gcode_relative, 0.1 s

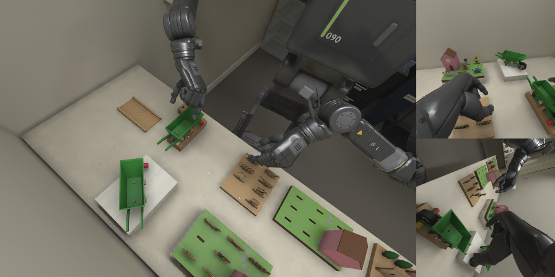R 333 -322 979, 56 -8 -82, 15 99 1, 48, tips 15 4 124, 15 90 126, 7 43 74, -10 40 66, -21 39 60. L 346 -71 972, 1 -56 -83, -100 -1 0, 15, tips 15 -26 124, 15 -68 126, 6 -44 74, -10 -40 66, -22 -39 59. Base. Camera 649 -136 1457, -47 -13 -87, -48 87 13

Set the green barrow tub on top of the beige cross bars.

M2
